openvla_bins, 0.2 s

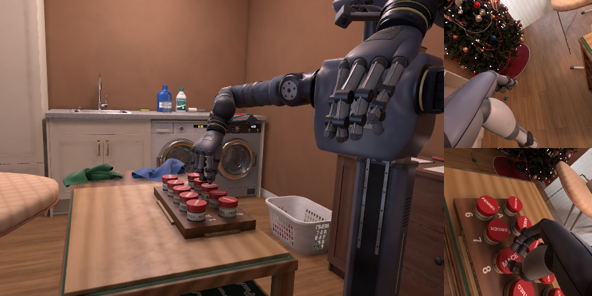R -34 87 930, -4 99 16, -45 13 -89, 16, tips 15 32 125, 24 62 125, 6 62 125, -10 40 66, -21 39 59. L 180 -26 422, -4 99 16, 76 -7 64, 96, tips 15 12 123, 21 -106 124, 4 -106 125, -13 -107 122, -28 -104 102. Base. Camera 334, 4 -99 -16

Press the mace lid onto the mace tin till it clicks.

127 137 131 128 128 128 42 128 128 128 128 128 128 128 128 128 128 128 128 128 128 128 128 128 128 128 128 128 255 128 128 128 128 128 128 128 128 128 128 128 128 128 128 128 128 128 128
